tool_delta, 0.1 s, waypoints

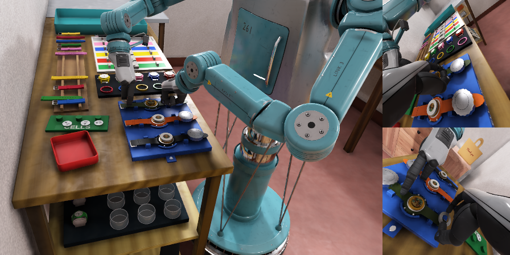R -140 458 761, 0 100 -1, 28 -1 -96, 16, tips 17 25 107, 17 67 107, 6 45 63. L -6 470 740, -3 100 3, 66 4 -75, 0, tips 33 -78 94, 29 -110 121, 5 -40 64. Base. Camera 1297, 6 57 82, 99 -11 0

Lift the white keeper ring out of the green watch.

R500500500500500500485t500504498i501495498m500500500 L499504508495500501500t500500500i498511503m500500500 B500500500
